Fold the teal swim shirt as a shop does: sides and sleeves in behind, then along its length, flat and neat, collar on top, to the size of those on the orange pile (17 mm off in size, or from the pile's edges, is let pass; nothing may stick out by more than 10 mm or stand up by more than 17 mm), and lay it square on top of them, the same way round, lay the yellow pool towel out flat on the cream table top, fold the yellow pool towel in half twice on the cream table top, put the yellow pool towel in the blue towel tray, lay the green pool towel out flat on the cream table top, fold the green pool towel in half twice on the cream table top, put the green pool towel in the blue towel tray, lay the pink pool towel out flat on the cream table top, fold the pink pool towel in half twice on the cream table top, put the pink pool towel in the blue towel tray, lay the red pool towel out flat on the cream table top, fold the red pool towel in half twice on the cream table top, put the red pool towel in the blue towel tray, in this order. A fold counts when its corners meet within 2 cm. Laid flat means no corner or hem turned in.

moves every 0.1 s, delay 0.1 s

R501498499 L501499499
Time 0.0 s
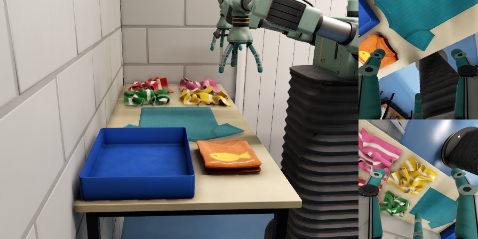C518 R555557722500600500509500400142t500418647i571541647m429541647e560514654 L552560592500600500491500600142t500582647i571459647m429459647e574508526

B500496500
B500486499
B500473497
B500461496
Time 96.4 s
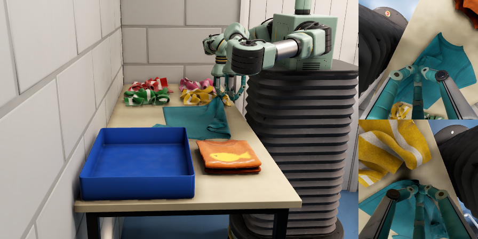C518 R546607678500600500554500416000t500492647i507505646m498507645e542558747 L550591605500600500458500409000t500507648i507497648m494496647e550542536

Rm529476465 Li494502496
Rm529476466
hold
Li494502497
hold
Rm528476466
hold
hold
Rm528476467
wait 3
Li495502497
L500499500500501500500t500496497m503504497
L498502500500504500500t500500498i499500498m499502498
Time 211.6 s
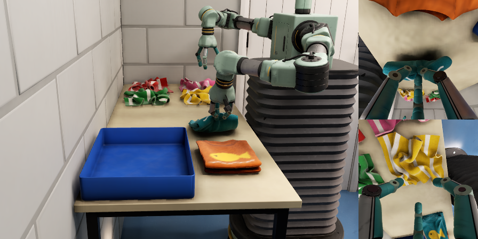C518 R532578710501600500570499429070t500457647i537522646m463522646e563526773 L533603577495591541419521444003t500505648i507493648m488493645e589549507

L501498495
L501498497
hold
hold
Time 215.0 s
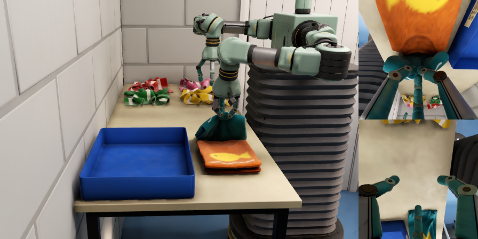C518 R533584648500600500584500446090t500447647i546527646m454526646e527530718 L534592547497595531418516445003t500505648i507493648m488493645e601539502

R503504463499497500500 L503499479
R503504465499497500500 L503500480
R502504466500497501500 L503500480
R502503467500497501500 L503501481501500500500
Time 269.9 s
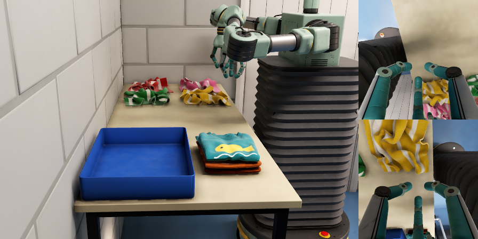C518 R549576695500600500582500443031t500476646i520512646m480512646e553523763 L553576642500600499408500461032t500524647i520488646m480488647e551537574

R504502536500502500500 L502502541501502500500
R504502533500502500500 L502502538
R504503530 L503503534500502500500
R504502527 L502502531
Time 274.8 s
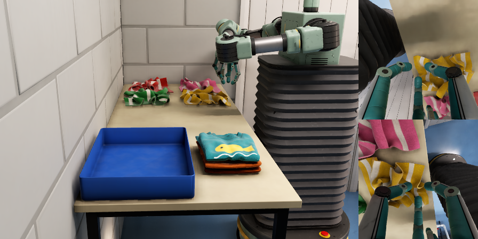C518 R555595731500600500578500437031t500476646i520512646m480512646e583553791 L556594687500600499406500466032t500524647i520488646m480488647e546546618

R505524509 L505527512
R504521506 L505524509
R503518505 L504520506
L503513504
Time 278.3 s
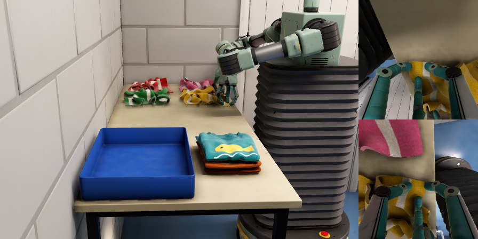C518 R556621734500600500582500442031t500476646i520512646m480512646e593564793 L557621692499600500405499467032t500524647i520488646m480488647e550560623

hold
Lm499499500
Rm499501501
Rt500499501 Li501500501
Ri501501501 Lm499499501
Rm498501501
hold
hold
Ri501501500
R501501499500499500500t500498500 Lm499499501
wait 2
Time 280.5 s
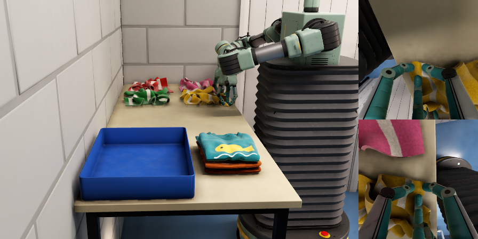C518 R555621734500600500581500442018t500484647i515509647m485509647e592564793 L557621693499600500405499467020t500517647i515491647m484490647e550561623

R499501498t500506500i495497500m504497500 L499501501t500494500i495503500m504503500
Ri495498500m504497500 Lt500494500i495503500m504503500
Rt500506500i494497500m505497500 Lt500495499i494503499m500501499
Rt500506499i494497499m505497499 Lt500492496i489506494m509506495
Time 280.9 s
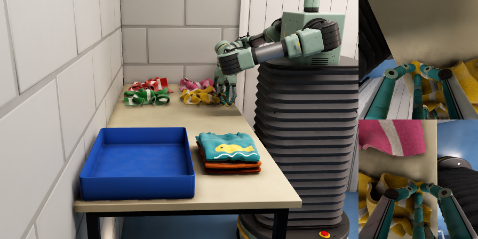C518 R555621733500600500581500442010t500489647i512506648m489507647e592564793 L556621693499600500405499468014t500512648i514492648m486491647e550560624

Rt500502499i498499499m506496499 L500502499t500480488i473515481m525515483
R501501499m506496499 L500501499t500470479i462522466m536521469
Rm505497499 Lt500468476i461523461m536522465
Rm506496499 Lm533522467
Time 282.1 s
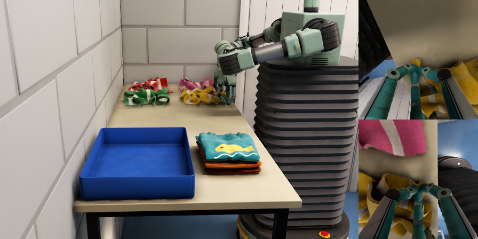C518 R554621733500600500581500442000t500492646i511506647m499501644e592564793 L556621693499600500405499468001t500508645i510497646m503494639e551560624

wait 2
R502497499 L500496498
R501493499501499500500 L500491498
R500488499501498500500 L499485497
R499483498 L499481496
R498479498500497500500 L499477495501500499500
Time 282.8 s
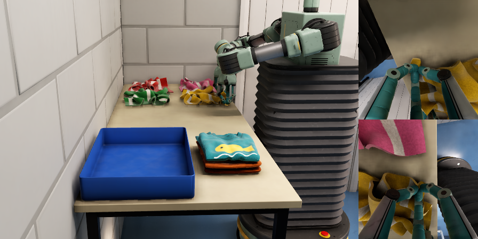C518 R554620733500600500582500443000t500492646i511506647m499501644e591563792 L556620693499600500405499467001t500508645i510498646m503494639e550559623

R498476497500497500500 L499475494
R498474497500497500500 L499473493
R498473497500496500500 L499472492
R497471497500496500500 L498470491
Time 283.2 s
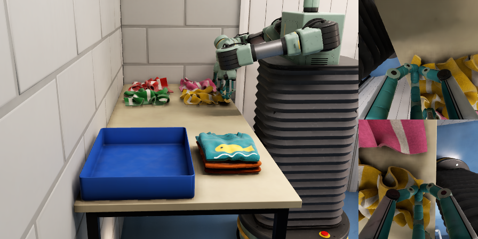C518 R553613733500600500584500445000t500492646i511506647m499501644e589560792 L555613692500600500405500468001t500508645i510498646m503494639e548555621

R497470496500495500500 L498469489
R496468494500495500500 L498467487
R496467492500494500500 L498466485
R496466489500493500500 L498466483
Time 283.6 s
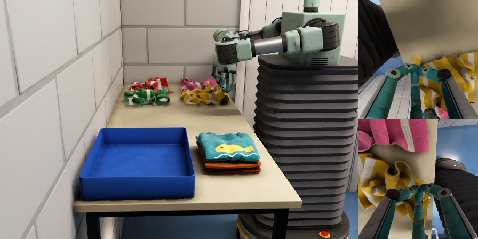C518 R552604732500600500586500449000t500492646i511506647m499501644e586556792 L554603689500600501405500467001t500508645i510498646m503494639e547548619

R496466487500493500500 L497465481500499500500
R496466484500492500500 L497466478
R496465483500492500500 L497465476
R497465481500492500500 L498466475
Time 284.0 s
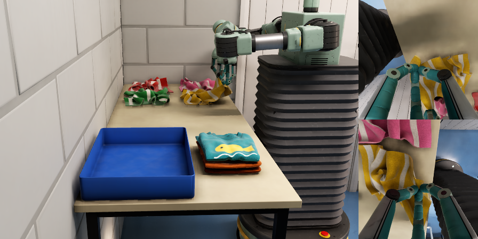C518 R550594728500600500590500456000t500492646i511506647m499501644e580551789 L553593683500600501406500467001t500508645i510498646m503494639e545541613

R498465480500492500500e476476485 L498466474
R499467480500493500500e477475484 L499467474
R500467480500493500500 L500467473499499500500
R501468480500494500500 L501468473
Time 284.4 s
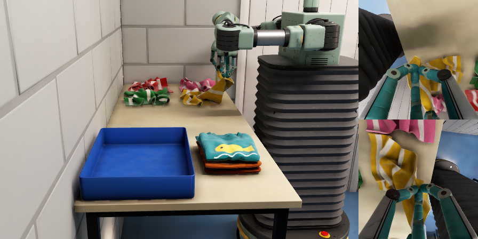C518 R549583722500600500593500464000t500492646i511506647m499501644e572544785 L552582675500600501406500467001t500508645i510498646m503494639e545533606

R502469479500495500500 L502469473
R502470479500495500500e481475482 L502471474500500500500
R502471478500495500500 L502472473
R502473478500496500500 L502474473e505486476
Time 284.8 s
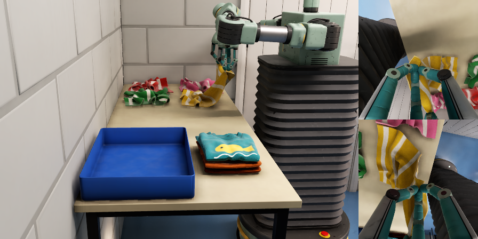C518 R549573716500600500595500470000t500492646i511506647m499501644e566537780 L552573667500600500406500466001t500508645i510498646m503494639e545526598

R502474478500496500500 L502475473e505489475
R503476479500496500500i466479464 L502477474e506487476
R503477479i466479465 L502478475e506488477
R503479480500497500500 L502480477e507486478
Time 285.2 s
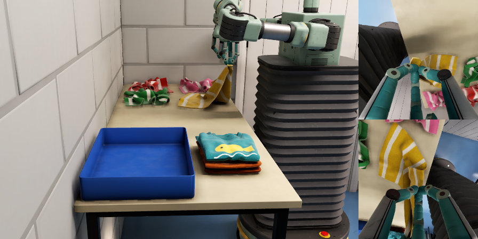C518 R549565710500600500597500474000t500492646i506505645m500501643e560530774 L552565659500600500406500466001t500508645i510498646m503494639e547522591

R502485486 L502485484e505491484
R502491492i465479464 L502491491
L502496496
Rt500530477i466479465m530483467
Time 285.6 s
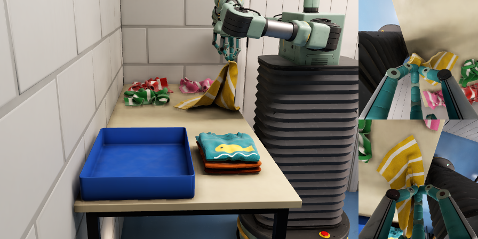C518 R550560705500600500597500477000t500492646i507505645m499501643e557527769 L552560653500600500406500466001t500508645i510498646m503494639e549518585

Rt500525482i472482473m525486475
Rt500519487i478485481m519490483
Rt500512491i486489488m512494490
Rt500505496i494494495m505499497
Rt500495501i506500502m493506504
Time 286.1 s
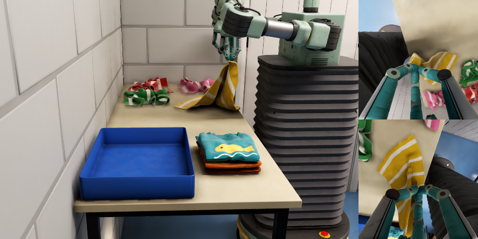C518 R550560705500600500597500477000t500492646i507505646m499501643e556527769 L552560653500600500406500466001t500508645i510498646m503494639e549518585

Rt500498501i503499501m496505504
Ri502499501
Ri499499500m500501501
Rt500502500i498499500m501499500
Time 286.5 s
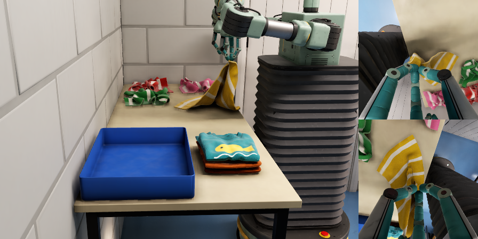C518 R550560705500600500597500477004t500489646i510504647m495506646e556527769 L552560653500600500406500466001t500508645i510498646m503494639e549518585

Rt500502500i497499500m501498500
Rt500498500i500501500m499499500
Rt500510494i486493490m514491490
Rt500501500i498500500m501499500
Rt500502501i498500501m501500501
Rm500500501
Rt500503500i496499500
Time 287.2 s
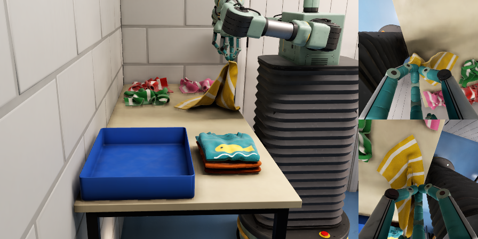C518 R550560705500600500597500477001t500491646i509504647m495504647e556527769 L552560653500600500406500466001t500508645i510498646m503494639e549518585

Rt500505497i492496495m508496495
Rt500518489i477487482m524486482
Rt500521487i474485479m527485478
Rt500513492i482491487m519489486
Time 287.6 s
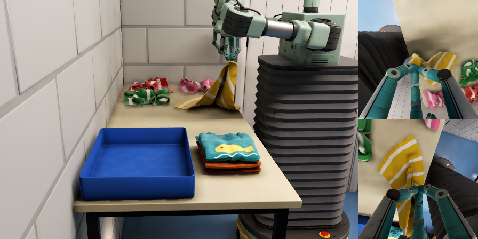C518 R550560705500600500597500477000t500493646i507502646m496503646e556527769 L552560653500600500406500466001t500508645i510498646m503494639e549518585

Rt500506496i491496494m509494493
R500500501500501500500t500503497i494497495m506496495 L501501498
R498501503500504500500t500492500i505503499m494503499 L501504494
R496503506500507500500t500480501i517510501m481510501 L501509490
R494505509500509500500t500476501i521513501m477513501 L502512486
R492507511500511500500t500482501 L502516483
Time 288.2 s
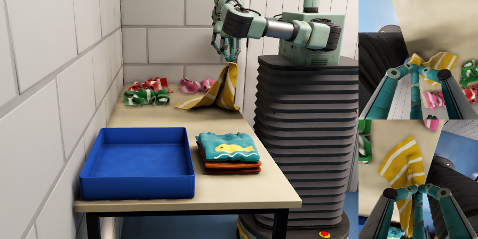C518 R549561706500600500597500474009t500486646i511505645m491506645e557527770 L552561652500600500406500466001t500508645i510498646m503494639e549519584

R491508512500513500500t500492500i509506500m490506500 L502519481
R490510514500515500500m496502500e510503512 L502522479
R490511514501517500500i500501500m499500500 L502524477
R489513515501518501500t500501500 L502526476
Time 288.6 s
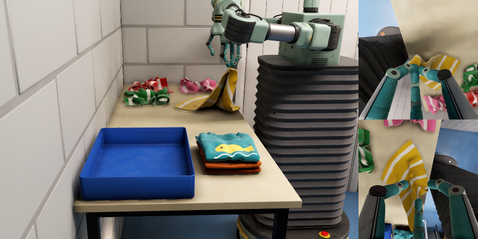C518 R546564710500600500592499461047t500468646i528515646m473516647e560529773 L552567646500600500406500466001t500508645i510498646m503494639e550523578

R489514515500519501500 L502528475
R488515516500519501500 L502530475
R488516515500520500500i499500500m501499500 L502531474
R488517515500521500500 L503532475
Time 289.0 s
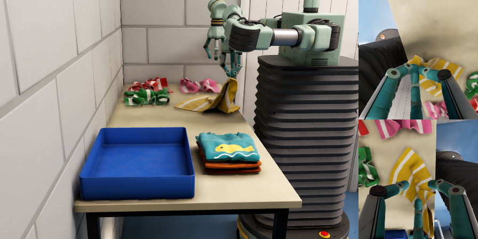C518 R542568715500600500582500443047t500469646i528516646m473516647e563532777 L552576639500600500406500466001t500508645i510498646m503494639e553530570

R489518514500521500500 L503533474
R490519513500521500500 L503534475
R490520512500521501500 L503535475
R491520511501521501500 L504535477
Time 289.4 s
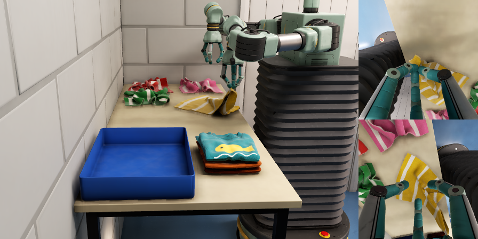C518 R538574719500600500568499426046t500469646i527516646m474515646e566536780 L553587631500600500406500466001t500508645i510498646m503494639e557537562

R491521510501521500500 L504534477
R492521509500520500500 L503533479
R492520509500519500500 L503532480
R493520508500518501500 L503531481
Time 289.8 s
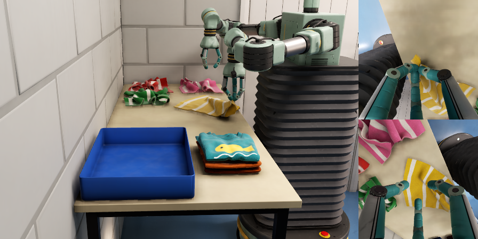C518 R535581723500600500549500413045t500469646i527516646m474515646e568542782 L553598624500600500406500466001t500508645i510498646m503494639e563544554

R494519507500517500500 L503529482
R495518506500516500500 L503527484
R496516505500514500500 L502524486
R497514503500512500500e502508500 L502521489
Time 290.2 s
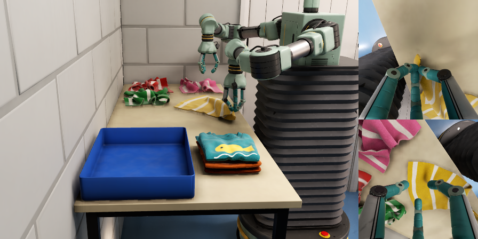C518 R533588725500600500531500405045t500469646i527516646m474515646e569546782 L554608618500600500406500466001t500508645i510498646m503494639e568549549

R498512503500510501500e501504499 L502518490
R499509502500508501500e501502500 L502513493
L502508495
hold
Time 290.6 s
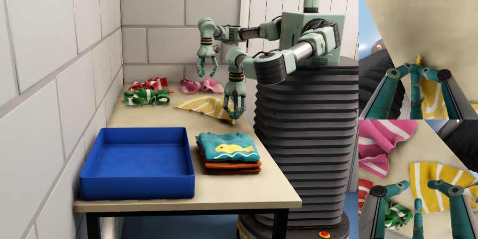C518 R531592727500600500519500402045t500469646i527516646m474515646e571548783 L554615615500600500406500466001t500508645i510498646m503494639e571553547

R501500500500501500500
R501499499
hold
hold
Lt500474481i466516469m518515480
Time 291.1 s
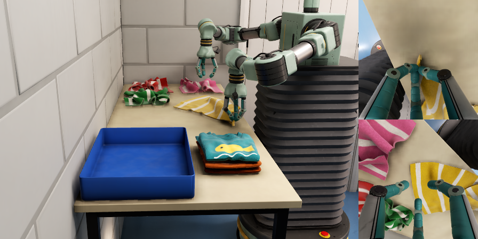C518 R531593727500600500517500401045t500469646i527516646m474515646e571549783 L554616614500600500406500466001t500508645i510498646m503494639e572553546

Lt500492493i483506487m502505496
Lt500514500i507492499m481492506
Lt500522501i516487501m472487507
Lt500524502i518485502m469486508
Lt500515502i513490502m480495504
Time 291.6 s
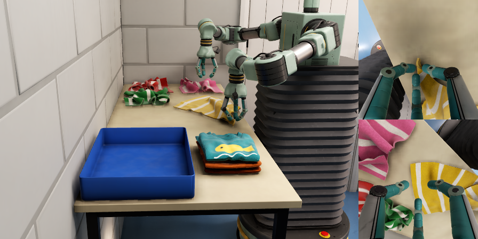C518 R531593727500600500517500401045t500469646i527516646m474515646e571549783 L554616614500600500406500466026t500523645i518491645m486486644e572553546

Lt500504501i505496501m492500502
Lm498503500
Lt500498500
Lm501501500
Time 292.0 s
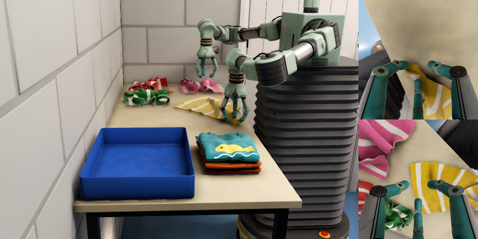C518 R531593726500600500517500401045t500469646i527516646m474515646e571549783 L554616614500600500406500466047t500531647i527484647m473484647e572553546

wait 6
L500499501
hold
hold
hold
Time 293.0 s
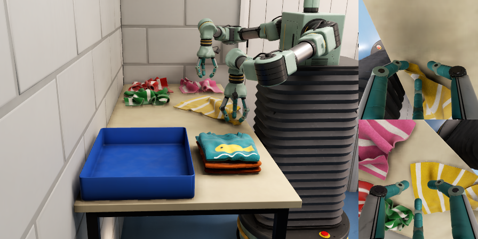C518 R531593726500600500517500401045t500469646i527516646m474515646e571549783 L554616615500600500406500466046t500531647i527484647m474485647e571553547

hold
R501499500 L501494500
L500489500
R501500501500501500500 L499483500
L498479501
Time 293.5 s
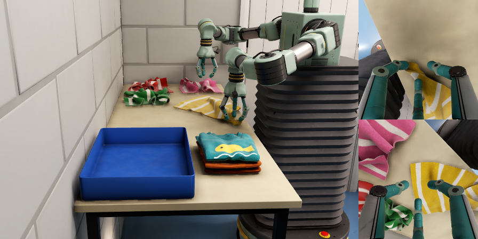C518 R531593727500600500517500401045t500469646i527516646m474515646e571549783 L554614615500600500406500466046t500531647i527484647m474485647e571552547

R501501501500502500500 L497476501
R502501500 L496474502
R502502500 L494474503
R502502500500502500500 L494476505
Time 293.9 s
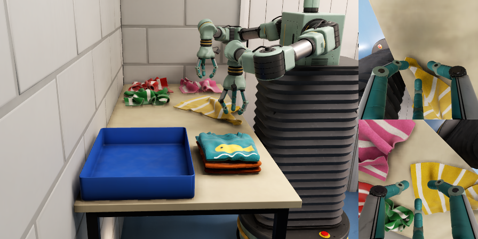C518 R531594727500600500515500401045t500469646i527516646m474515646e571549783 L552607615500600500406500466046t500531647i527484647m474485647e570548547

R501502501 L493479506
R501502501500502500500 L491483507
R501502501500502500500 L489486509
R502503501500502500500 L487489511
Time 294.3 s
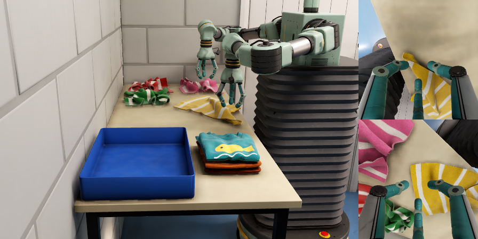C518 R531595727500600500514500401045t500469646i527516646m474515646e571550783 L550601617500600500406500466046t500531647i527484647m474485647e567544549

R502503501500502500500 L485490515
R502503501500502500500 L483490518500501500500
R501503501500502500500 L480491522
R501504501500502501500 L478491526
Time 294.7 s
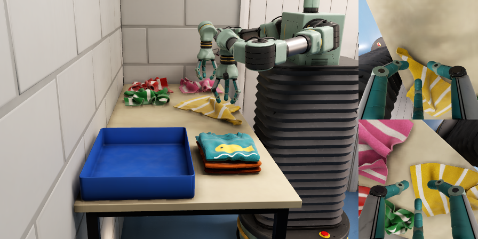C518 R532596728500600500511500401045t500469646i527516646m474515646e572551784 L545598622500600500406500466046t500531647i527484647m474485647e563542553

R502504501500502501500 L476492529500501501500
R502504500500502500500 L474492531500501501500
R502504500500503500500 L473493534500502501500
R502504500 L472493535
